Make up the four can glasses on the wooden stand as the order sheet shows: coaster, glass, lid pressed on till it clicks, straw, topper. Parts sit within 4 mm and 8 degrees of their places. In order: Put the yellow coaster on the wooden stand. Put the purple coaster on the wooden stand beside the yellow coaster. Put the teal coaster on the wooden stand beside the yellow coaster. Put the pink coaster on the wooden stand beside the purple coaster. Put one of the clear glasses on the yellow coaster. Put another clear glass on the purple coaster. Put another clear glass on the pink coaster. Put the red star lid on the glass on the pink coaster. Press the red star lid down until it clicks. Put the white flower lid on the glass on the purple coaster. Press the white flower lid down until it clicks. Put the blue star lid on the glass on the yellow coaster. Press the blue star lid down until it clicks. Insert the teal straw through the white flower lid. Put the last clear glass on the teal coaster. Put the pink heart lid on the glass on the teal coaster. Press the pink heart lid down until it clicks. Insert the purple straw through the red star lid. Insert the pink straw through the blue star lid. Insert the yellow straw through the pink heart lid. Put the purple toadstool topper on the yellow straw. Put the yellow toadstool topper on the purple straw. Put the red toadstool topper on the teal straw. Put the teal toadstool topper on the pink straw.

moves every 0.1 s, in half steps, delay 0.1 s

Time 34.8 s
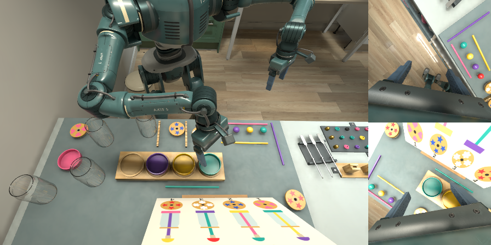C558 R528642308526593476431500428101e440606330 L599645388512598486425500433088e623590464

hold
hold
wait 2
B500500497
B500502489
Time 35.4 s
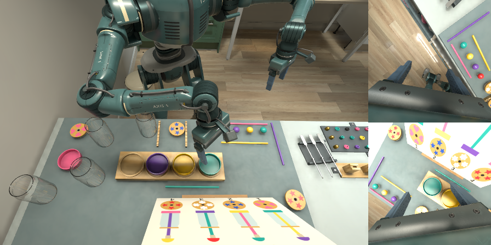C558 R528639308526594476431500428101e440604330 L599645388512598486425500433088e623590464

R500500500 B500504476
B501506463
B502508452
B502510443
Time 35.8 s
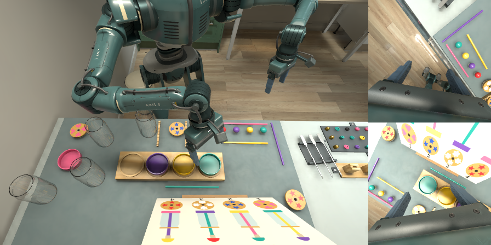C558 R520639306524594474426500432101e434604334 L596645381511598485421500438088e625590456

B502511435
B502512429
B502513424
B502513422
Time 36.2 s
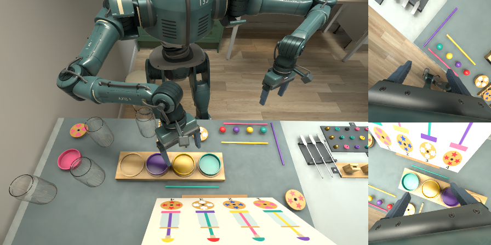C558 R495639304518594470413501450101e415604352 L585645361508598483410500457088e630590424

B503513422
B503513424
B502512429
B502511435
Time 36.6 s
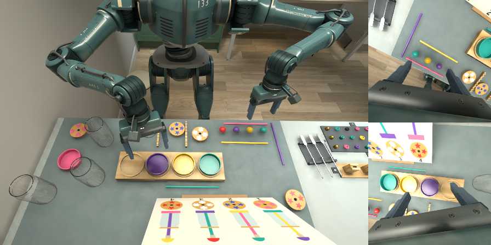C558 R469639307511594466404501471101e402604372 L570645342504598482402500478088e628590394

B502510443
B502508451
B501506463
B500504475
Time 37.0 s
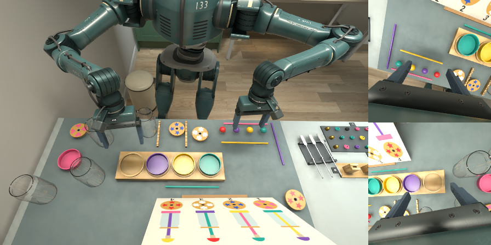C558 R451639313505594465401501487101e396604386 L556646331501598482400500494088e622590375

B500502488
hold
hold
hold
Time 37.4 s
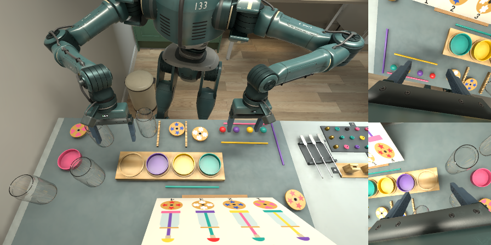C558 R447639315504594465400501490101e395604388 L553645330500598481400500498088e621590372

hold
R480502499502496500500
R458506497504490502500
R430510498506484502500
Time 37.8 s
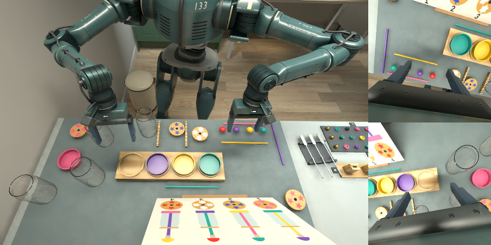C558 R446639315504594465401500489101e395604389 L553645330500598481400500498088e621590372

R412514497506480502500
R402516497508478502500
R400516497508478504500
R400516497508478504500
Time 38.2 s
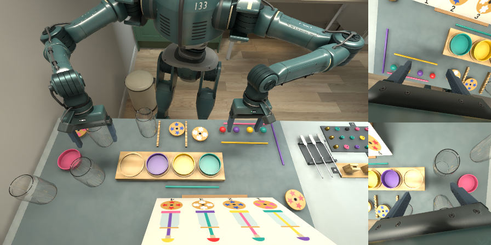C558 R429641314507595471403500475101e389604395 L553645330500598481400500498088e621590372

R400518495508478504500
R402524497508478504500
R408536497508480504500
R418554496508482504500e504502498
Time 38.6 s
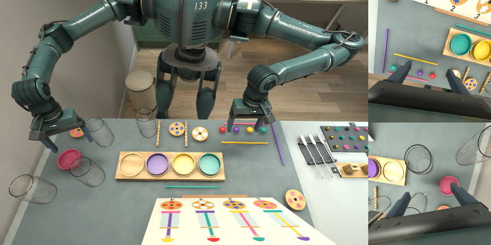C558 R405646313509597479409500458101e387604398 L553645330500598481400500498088e621590372

R432570496506484504500
R452582497502488504500
R470588501502494502500
R484572500
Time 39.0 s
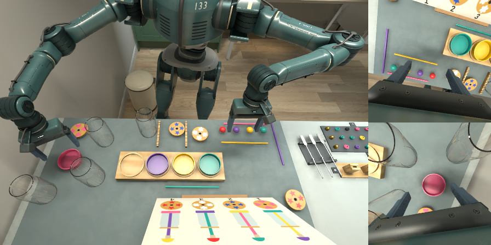C558 R392662312509598484414500449101e389609396 L553645330500598481400500498088e621590372

R496550498
R500524498
R500508500
hold
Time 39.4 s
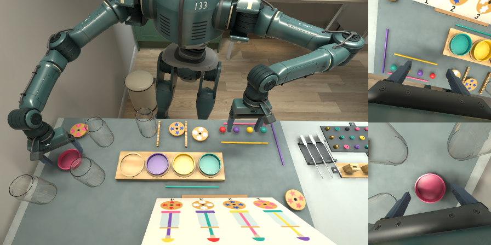C558 R391671312509598484414500449101e390612396 L553645330500598481400500498088e621590372

hold
R502514500500498500497
R502528500500498500493
R502530500500500500500
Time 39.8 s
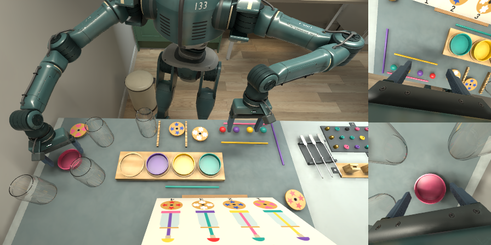C558 R391674312510598484415500448094e391613396 L553645330500598481400500498088e621590372

R500522500
hold
hold
R500500500
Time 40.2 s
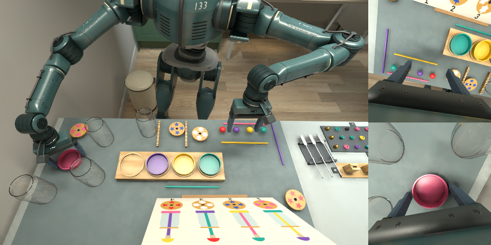C558 R391677312510598484414500448094e392614395 L553645330500598481400500498088e621590372

R500500500500500500478
hold
hold
hold
hold
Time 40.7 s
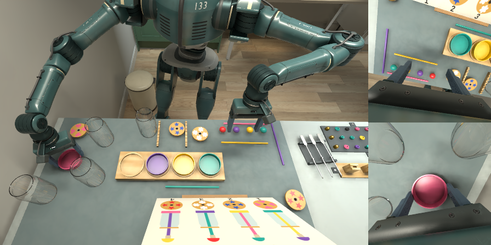C558 R391677312510598484414500448082e392614395 L553645330500598481400500498088e621590372

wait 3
R500474500
R500446500
R498416500
R502398500e484454502
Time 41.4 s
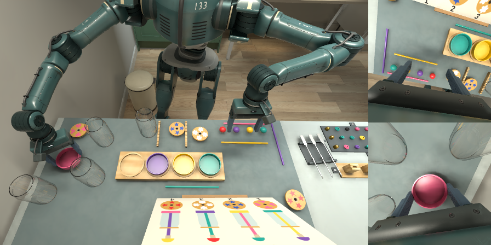C558 R391671312509598484414500448082e390612396 L553645330500598481400500498088e621590372

R508388498e488450498
R520390497500498500500e494452494
R538396497500494500500
R556406496500492500500
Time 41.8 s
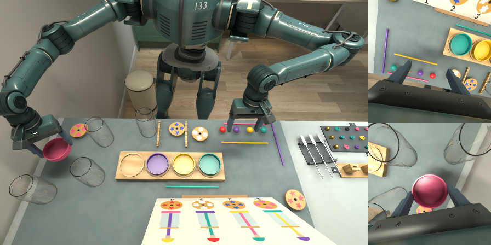C558 R394646312509598484415499448082e388600396 L553645330500598481400500498088e621590372

R580428494500490500500
R598450491502488500500
R608472489502488500500
R612490489500486498500
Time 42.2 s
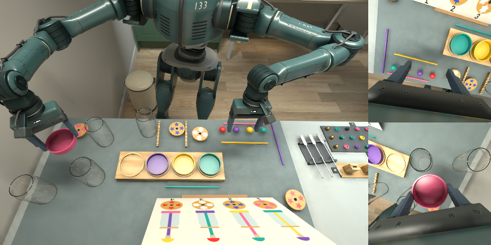C558 R412632311510598485419499441082e392597390 L553645330500598481400500498088e621590372

R614506491500486498500e533502471
R610520491500486498500
R604538491500488500500
R596558491500488500500
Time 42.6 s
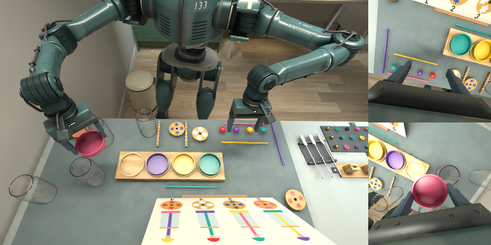C558 R433633309512598486425500434082e398597385 L553645330500598481400500498088e621590372

R580578494500490500500
R560590494498492498500
R540600497
R522602499500498500500e516544502
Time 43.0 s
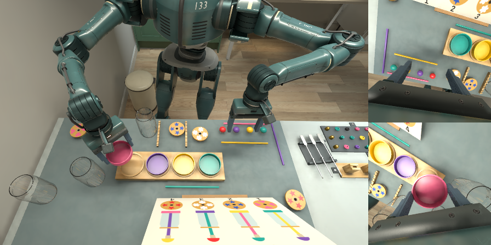C558 R450649308513598487430500429082e406605380 L553645330500598481400500498088e621590372

R510584500e512532502
R502558500e506522504
R500530500
hold
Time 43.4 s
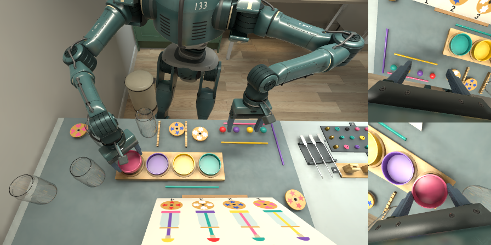C558 R453667307513598487430500428082e409613380 L553645330500598481400500498088e621590372

R500500500
hold
hold
R500504500
R500508500
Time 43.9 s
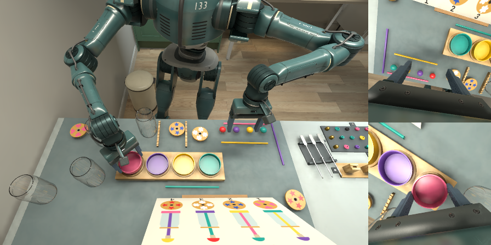C558 R453668307513598487430500428082e409614380 L553645330500598481400500498088e621590372

R500516500
R500518500
R500512500
R500504500
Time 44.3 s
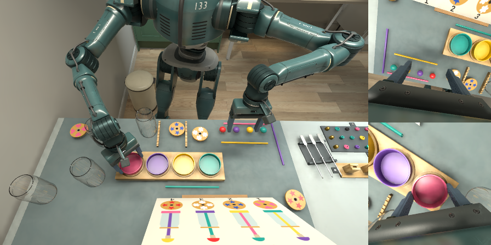C558 R453671307513598487430500428082e410615381 L553645330500598481400500498088e621590372

hold
hold
R500500500500500500513
hold
hold
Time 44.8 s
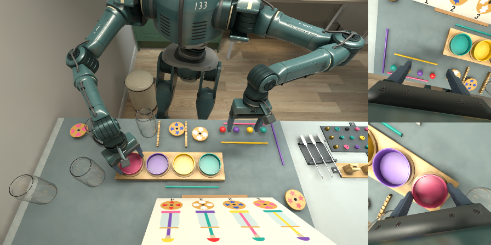C558 R453671307513598487430500428095e410615381 L553645330500598481400500498088e621590372

hold
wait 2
R498480500
R496456502
R488430510
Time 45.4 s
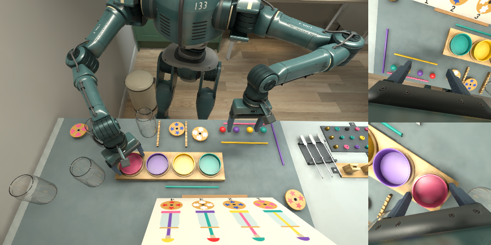C558 R453669307513598487430500428095e409613381 L553645330500598481400500498088e621590372

R477416521
R459420533
R447432546
R436444554e433476550
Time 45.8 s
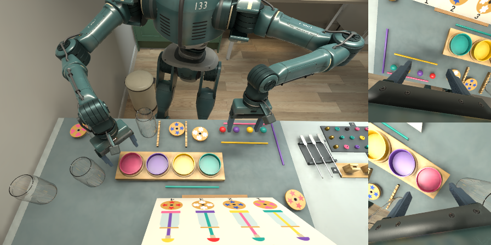C558 R448654312513598487430499428095e402608383 L553645330500598481400500498088e621590372

R430456560e434476556
R428462562
R428464562
R428468560
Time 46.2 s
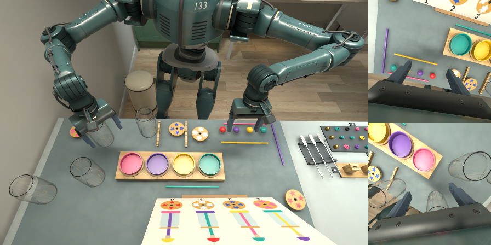C558 R434644324513598487430499428095e389604395 L553645330500598481400500498088e621590372

R434480556
R457506537
R482526517
R496524502
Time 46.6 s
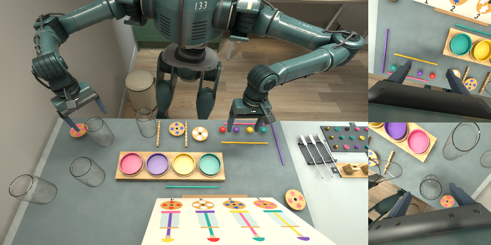C558 R421640335513598487430499428095e380602408 L553645330500598481400500498088e621590372

hold
hold
hold
R502520500
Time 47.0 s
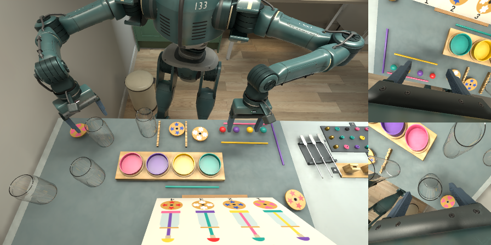C558 R420643335513598487430500428095e379603409 L553645330500598481400500498088e621590372

R502540500500500500495
R502550500
R500548500500500500495
R502546500
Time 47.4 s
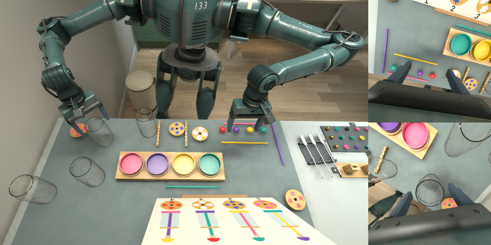C558 R421652335513598487430500428085e380607409 L553645330500598481400500498088e621590372

R500538500
R500522500
hold
hold
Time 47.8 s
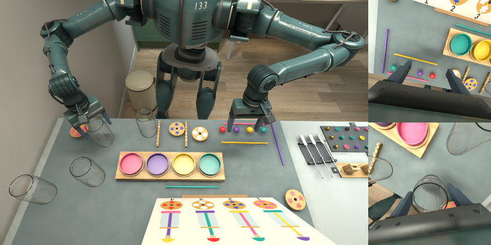C558 R421658335513598487430500428085e380609410 L553645330500598481400500498088e621590372

R500500500500500500478
hold
hold
hold
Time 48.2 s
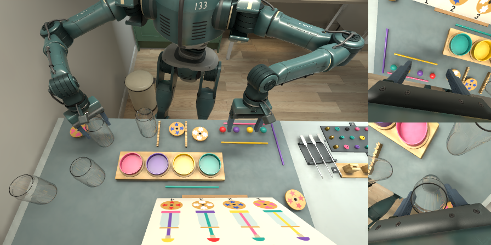C558 R421658335513598487430500428075e380609410 L553645330500598481400500498088e621590372

hold
hold
R502478500
R506452498e498474492
R524426489e503468480
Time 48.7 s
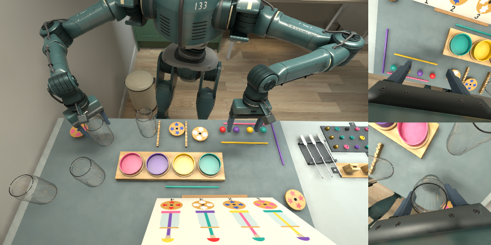C558 R421653335513598487430500428075e380607409 L553645330500598481400500498088e621590372

R546418485
R573436476
R589462469
R599484467
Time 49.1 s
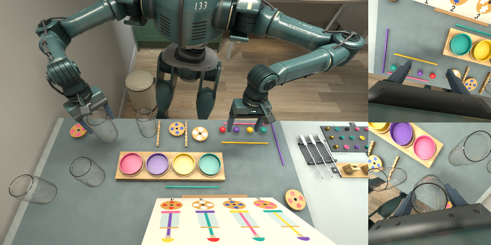C558 R435641331513598487430500428075e386603398 L553645330500598481400500498088e621590372

R603492465
R605498465
R603498465
R601496467e570488444
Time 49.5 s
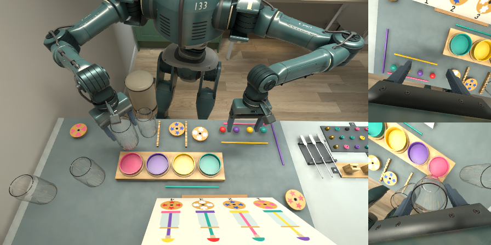C558 R457640323513598488430500428075e400603384 L553645330501598481400500498088e621590372

R601496467
R603496465
R603496465
R603496467
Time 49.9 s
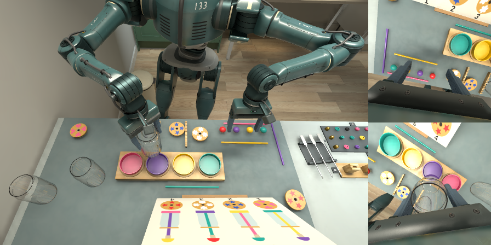C558 R479639316513598488430500428075e418601373 L553645330501598481400500498088e621590372

R601498467498500498500
R599502467
R591510469
R559524480
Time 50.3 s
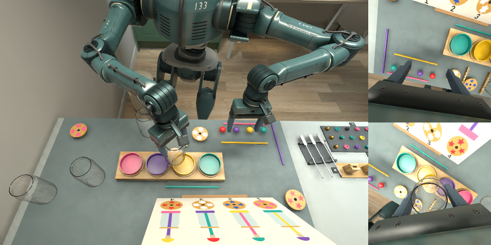C558 R498640310513598487430500428075e434600369 L553645330501598481400500498088e621590372

R526534491
R504526496
hold
hold
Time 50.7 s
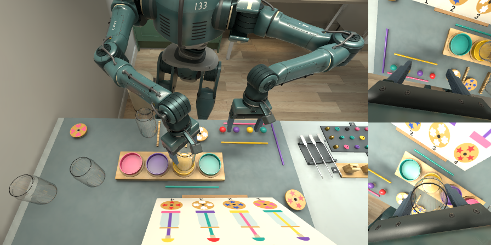C558 R503645308514598487430500428075e443601368 L553645330500598481400500498088e621590372

hold
R498502502
R498508502
R498516502e496502500
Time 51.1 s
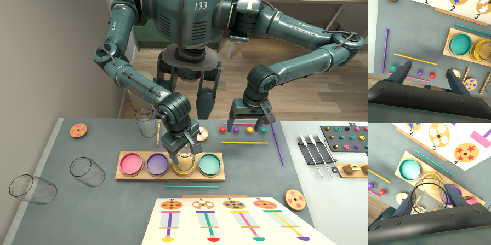C558 R503646308513598487430500428075e443602368 L553645330500598481400500498088e621590372

R500520502
R500520500
R500520500
R500512500
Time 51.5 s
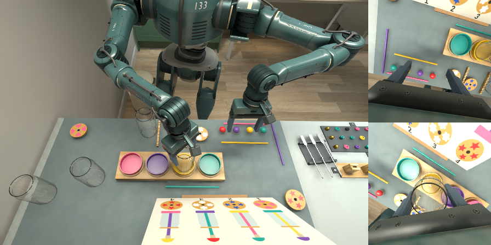C558 R503650308513598487430500428075e442603368 L553645330500598481400500498088e621590372

hold
hold
R500502500500500500512
hold
hold
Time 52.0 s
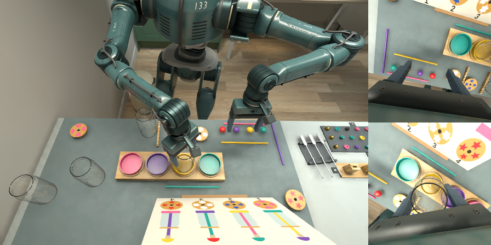C558 R503651308513598487430500428082e442604368 L553645330500598481400500498088e621590372

hold
hold
hold
R498478500
R498452500
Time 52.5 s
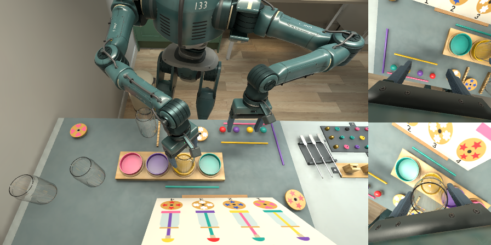C558 R503651308513598487430500428087e442604368 L553645330500598481400500498088e621590372

R492424498
R482410499
R464408495
R448414491
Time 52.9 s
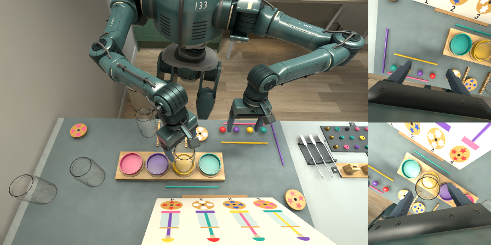C558 R500635308513598487430500428087e441597367 L553645330500598481400500498088e621590372

R426434488e458462505 Le500498500
R412458487502500500503e444474512
R402484485
R398502485
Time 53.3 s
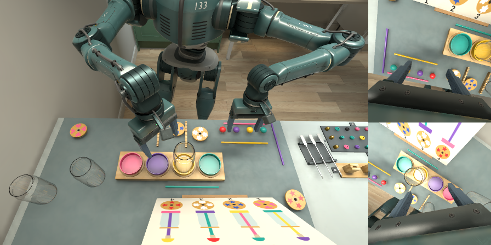C558 R484622305513598487431500428090e432590368 L553646330500598481400500498088e621590372

R396516485
R398524485
R402526485
R402528485500500502503
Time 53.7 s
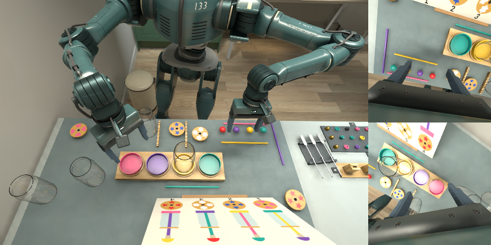C558 R460626301514598487431500428090e418593373 L553645330500598481400500498088e621590372

R400528485
R400526485498500502504
R398526485e468502517
R400528487e476498511
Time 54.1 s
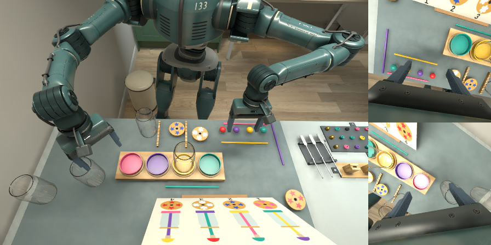C558 R438632298513598487431499428094e411595376 L553645330500598481400500498088e621590372

R406532487
R416540488
R446540492
R478538495
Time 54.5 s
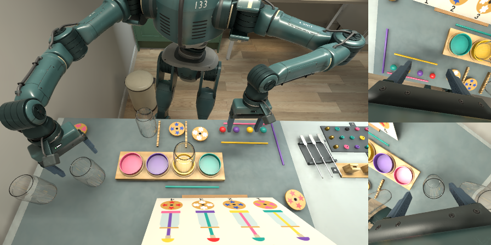C558 R421640295513598487431499428094e409596377 L553646330500598481400500498088e621590372

R496524498
hold
R500500500
hold
R502504500
